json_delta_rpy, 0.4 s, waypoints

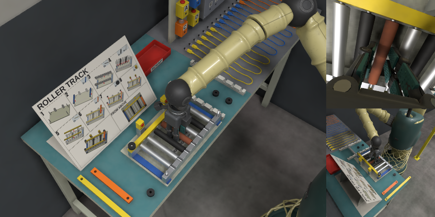R 698 33 49, 0 0 -100, -19 -98 0, 28. Base. Camera 424 652 1151, 27 -51 -82, -88 -47 0

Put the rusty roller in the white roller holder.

{"arm": {"position": {"x": 0.0, "y": 0.0, "z": 0.3}, "rotation": {"roll": -0.2, "pitch": 0.1, "yaw": -0.1}, "grip": 0.11}, "base": {"forward": -0.1, "left": 0.0, "turn_left": -0.1}}
